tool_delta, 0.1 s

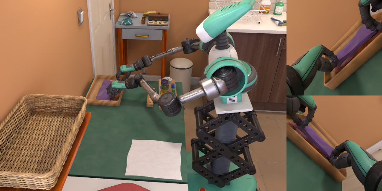R -149 957 1774, -44 90 4, -89 -43 -14, 0, tips 17 40 123, 23 53 124, 7 50 125, -10 41 58, -22 41 52. L -183 960 1595, -43 90 4, 85 43 -29, 0, tips 13 -43 123, 24 -52 125, 6 -58 124, -10 -42 58, -22 -41 52. Base. Camera 1782, 0 52 86, 100 -1 0

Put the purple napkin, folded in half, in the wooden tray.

R499504496500500500516t498491501i500510501m500514500r500499506l501499506 L500500500500500500522t502516502i500485501m500492501r500502507l501502507
